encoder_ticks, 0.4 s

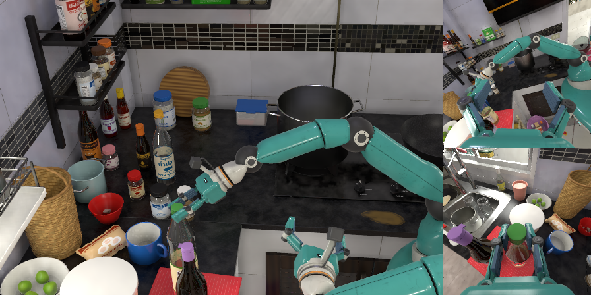R joints -14 48 61 3 16 154, 781 -26 326, 79 40 -47, 45 -89 0, 31. L joints 19 12 88 62 102 51, 435 187 483, 0 -100 -7, -93 2 -36, 96. Torso joints 585. Camera 485 1043 1267, 13 -82 -56, -99 -13 -4
1887,2591,2745,2082,2232,3802,31,2260,2189,3050,2758,3210,2633,96,585

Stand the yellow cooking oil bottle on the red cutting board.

1887,2592,2744,2080,2233,3805,46,2260,2189,3050,2758,3210,2633,96,585
